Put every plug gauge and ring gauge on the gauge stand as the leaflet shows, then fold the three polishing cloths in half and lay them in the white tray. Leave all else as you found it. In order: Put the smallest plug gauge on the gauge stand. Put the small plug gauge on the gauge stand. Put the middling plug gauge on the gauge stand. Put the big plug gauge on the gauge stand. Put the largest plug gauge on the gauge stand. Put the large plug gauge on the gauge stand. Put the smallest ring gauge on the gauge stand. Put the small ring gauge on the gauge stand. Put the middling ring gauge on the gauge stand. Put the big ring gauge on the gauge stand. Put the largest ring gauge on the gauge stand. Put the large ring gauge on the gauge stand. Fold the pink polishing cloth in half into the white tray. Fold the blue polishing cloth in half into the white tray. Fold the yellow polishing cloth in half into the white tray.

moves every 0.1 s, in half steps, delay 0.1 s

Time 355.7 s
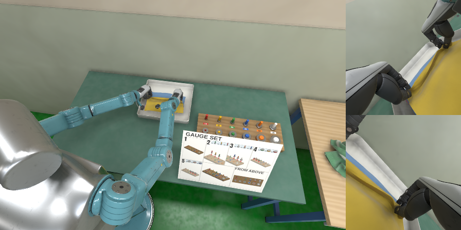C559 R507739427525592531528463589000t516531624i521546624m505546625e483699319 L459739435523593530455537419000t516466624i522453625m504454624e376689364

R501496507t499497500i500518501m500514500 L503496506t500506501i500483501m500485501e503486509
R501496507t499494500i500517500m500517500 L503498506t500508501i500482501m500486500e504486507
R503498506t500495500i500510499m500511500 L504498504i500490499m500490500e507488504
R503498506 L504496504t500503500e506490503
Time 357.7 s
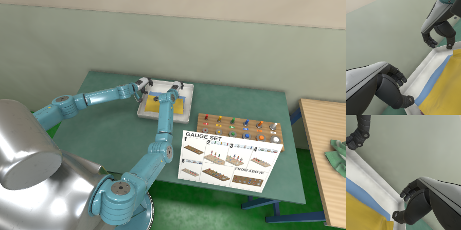C559 R505724431525592531528463589040t515519625i521574625m504574625e483695322 L457724438523593530455538419039t515480625i521426625m504426625e369678374

R494482497 L496480496
R499490499 L497490497
R500496500
hold
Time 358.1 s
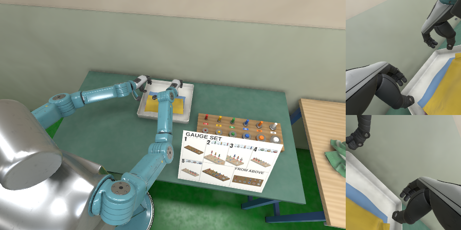C559 R504721430525592531528463589040t515519625i521574625m504574625e484695322 L457721438523593530455537419039t515480625i521426625m504426625e367677375

hold
R492494491t500495500i500505500m500506500 L490494493t500505500i500495500m500496500
R484490483t500490500i500511500m500511500e516508485 L479490484t500510500i500490500m500490500
R479486478t500485500i500516500m500516500e525506482 L471486481t500515500i500485500m500485500
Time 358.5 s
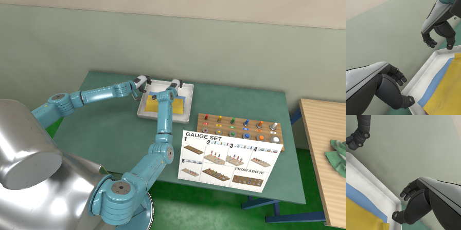C559 R502720428525592531528463589049t515515625i521579625m504579625e485696320 L455720436523593530455537419048t515484625i521421625m504421625e364678375

R477486478t500482500i500517500m500517500e525504482 L471486478t500517500i500483500m500483500
R475486477t500482499i500518500m500518500 L471484478t500518500i500483500m500482500
R475486477t500483498i500515499m500516500 L468484478t500518498i500487500m500483500e457494510
R477486475 L468484478
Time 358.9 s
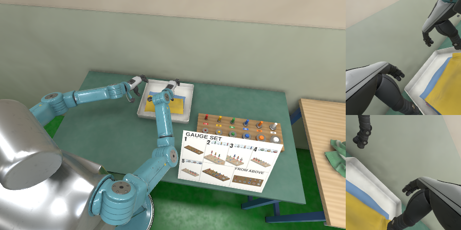C559 R497717424525592531528463589094t515493624i521602625m504601626e488698316 L448717431523593530455538419092t515507625i522400626m504399626e355678377

R478484477i500503499 L469486479i500495499
R478484477 L471486478
R477484478 L471484478
R475486477 L471484478
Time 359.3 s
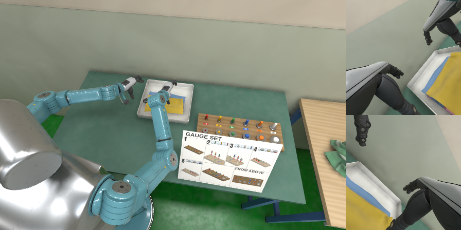C559 R492713419525592531528463589096t515487623i521604625m504606625e488701314 L442713427523592530455538419096t515512623i522395625m504394626e347678378

R475486477 L468486478
R477486478i500502499 L468486478
R477484478 L471486478
R475486477 L471486478
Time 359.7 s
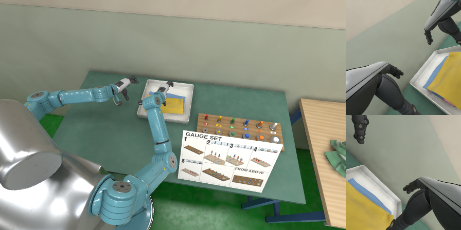C559 R487710414525592531528463589096t515487623i521602625m504606625e487703312 L435710422523593530455538419096t515512623i522395624m504394626e340677378

R477486475 L471484478e467490500
R475484477 L469484479e467488500
R475484477 L469484479
R477486478 L470486477
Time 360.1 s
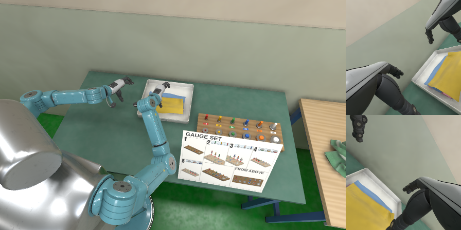C559 R482707408525592531528463589096t515487623i521601626m504606625e486704311 L428707417523593530455538419096t515512623i522395624m504394626e333676378

R478486477e509498497 L470486477
R477484475e511496497 L471486478
R478484477 L471486478
R477486478 L468486478
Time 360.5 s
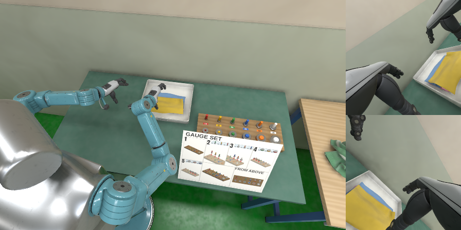C559 R477704403525592531528463589096t515487623i521601626m504606625e487705310 L422704412523593530455538419096t515512623i522395624m504394626e326675377

R477486478 L469486479
R479488481 L475486482
R486490485 L483490485
R490494490 L488494490
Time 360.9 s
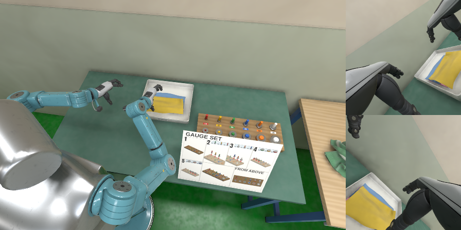C559 R473701399525592531528463589096t515487623i521601626m504606625e485705310 L417701408523593530455538419096t515512623i522395624m504394626e321674376

R492496494 L492496494
hold
hold
L500500500
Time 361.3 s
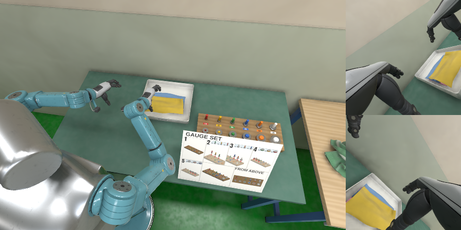C559 R472701398525592531528463589096t515487623i521601626m504606625e485705310 L415700408523593530455537419096t515512623i522395624m504394626e320673376

hold
hold
hold
hold
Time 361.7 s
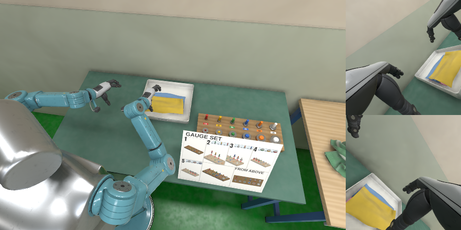C559 R472701398525592531528463589096t515487623i521601626m504606625e485705310 L415700408523593530455537419096t515512623i522395624m504394626e320673376

hold
hold
hold
hold
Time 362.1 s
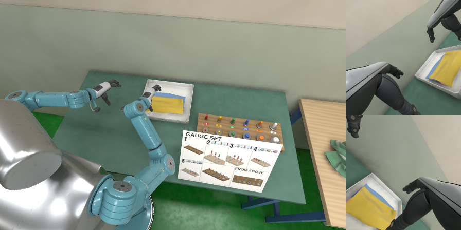C559 R472701399525592531528463589096t515487623i521601626m504606625e485705310 L415700408523593530455537419096t515512623i522395624m504394626e320673376

done
